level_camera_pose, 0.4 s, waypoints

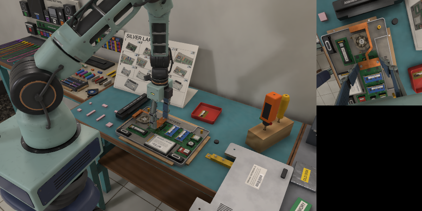R -4 660 861, -2 100 1, 58 0 81, 73. Base. Camera 709, -1 56 83, 100 2 0
R499665465498600501558500581073 B500500500

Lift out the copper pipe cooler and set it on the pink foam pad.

R490657466498600501558501581064
